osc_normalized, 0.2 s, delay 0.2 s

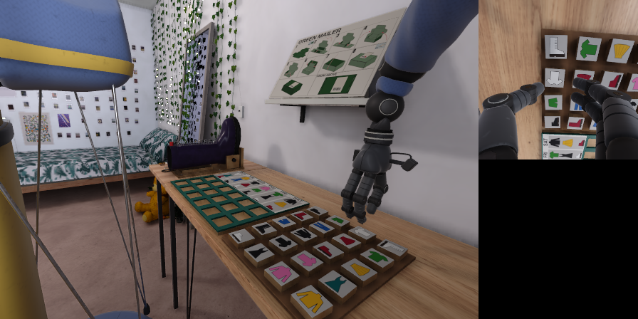R 591 -557 832, 0 1 -100, -98 18 0, 51, tips 0 -38 177, 15 36 178, -15 36 178. Camera -16 -719 1083, 66 71 -23, 74 -68 4

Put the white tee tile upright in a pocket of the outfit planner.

[0.006, -0.001, -0.057, 0.000, 0.000, 0.001, 0.33, 0.000, 0.000, 0.000, 0.000, 0.000, 0.000, 0.000, 0.000, 0.000]
